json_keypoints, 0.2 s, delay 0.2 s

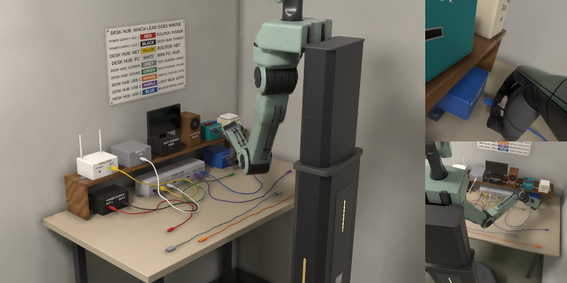R 565 -491 802, 31 -6 -95, -11 -99 2, 0, tips 23 42 128, 24 67 131, 8 55 74, -13 53 66. Base. Camera -857 1599 1760, 57 -76 -32, -80 -60 0
{"arm": {"points": [528.0, -484.8, 916.3, 566.5, -481.3, 802.3, 564.2, -501.6, 802.7], "thumb": [23.0, 41.6, 128.5], "index": [24.5, 67.5, 130.9], "middle": [7.9, 54.8, 74.3], "ring": [-13.5, 52.7, 65.9]}, "base": [0.0, 0.0, 0.000]}

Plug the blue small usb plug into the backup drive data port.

{"arm": {"points": [533.0, -490.3, 917.3, 569.2, -485.0, 802.6, 568.1, -505.0, 803.1], "thumb": [24.0, 51.8, 124.3], "index": [26.6, 57.5, 124.9], "middle": [7.9, 54.0, 75.2], "ring": [-13.5, 51.7, 66.9]}}
